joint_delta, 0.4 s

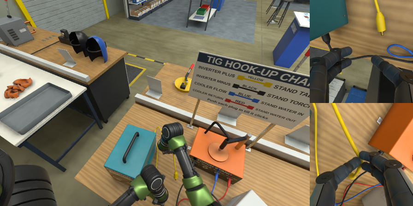R joints -29 9 98 17 -104 100, 470 -29 180, 16 -36 -92, 37 -84 39, 0, tips 0 -10 146, 12 4 147, -12 6 147. L joints -42 -20 117 26 -94 121, 228 56 126, -9 30 -95, -30 -92 -27, 34, tips 0 26 145, 12 -25 148, -12 -25 148. Torso joints 834. Base. Camera 110 14 978, 66 11 -74, 17 -99 0

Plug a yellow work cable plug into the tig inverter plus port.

R500500501500499500500t500536475i500473483m500470482 L529555398476601665498t500499500i500501499m500501499 B500500500
